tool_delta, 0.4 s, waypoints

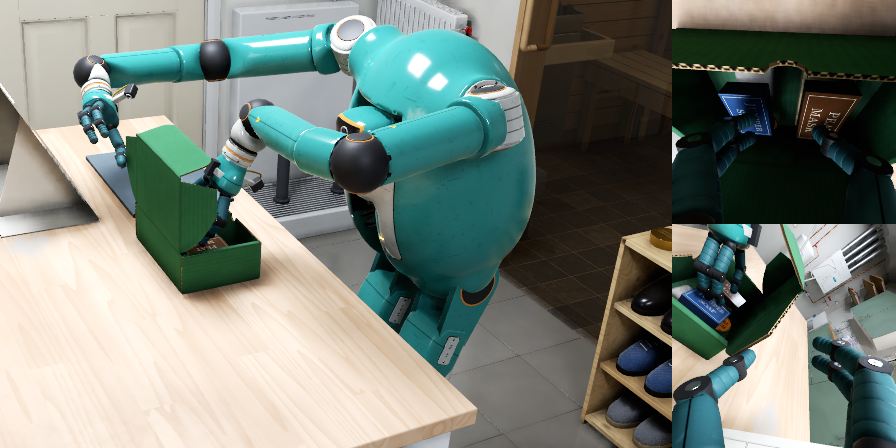R -368 724 1713, 33 30 -89, -41 -81 -42, 62, tips 0 -40 145, 12 39 146, -12 39 147. L -196 835 1631, -45 88 -16, 47 8 -88, 62, tips 0 40 146, 12 -38 147, -12 -39 147. Base. Camera 900, 3 44 89, 100 -7 0

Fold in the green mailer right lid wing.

R534484513506502519500t500499501i500499501m500500500 L506503510498502500502t500500500i500497502m500500500 B500500500
